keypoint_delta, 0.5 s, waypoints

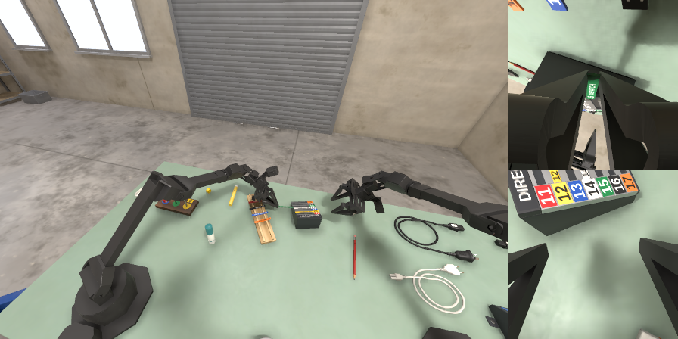R 315 596 516, -56 81 15, 28 2 96, 66. L 95 636 556, 70 63 -33, 13 34 93, 8. Camera 680, 0 63 78, 100 0 0

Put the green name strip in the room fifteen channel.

R500500500500500500500500500 L502502502499500496501503505
